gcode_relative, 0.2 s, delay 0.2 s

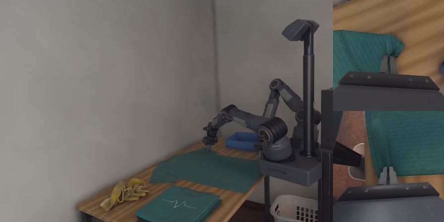R 300 -65 777, -13 49 -86, 97 25 0, 5. L 733 -20 777, 41 -13 -90, -28 -96 0, 4. Base. Camera -644 1426 1404, 78 -60 -15, -62 -78 -8

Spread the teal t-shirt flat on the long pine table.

T1 G91 G1 X-0.3 Y0.3 Z-0.9 A0.0 B0.0 C0.0 S6.6
T2 G91 G1 X0.1 Y0.6 Z0.0 A0.0 B0.0 C0.0 S6.3
